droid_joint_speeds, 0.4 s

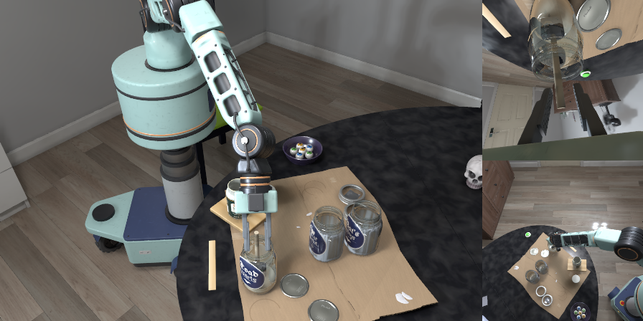R joints 71 65 7 62 -55 24 66, 292 -804 144, -2 -64 -77, 100 -2 0, 32. Torso joints 165. Camera 279 -1397 861, -1 78 -62, 100 -2 -5

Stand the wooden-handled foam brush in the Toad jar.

[0.00, -0.18, 0.02, 0.21, -0.08, 0.00, 0.10, 0.60, 0.001]
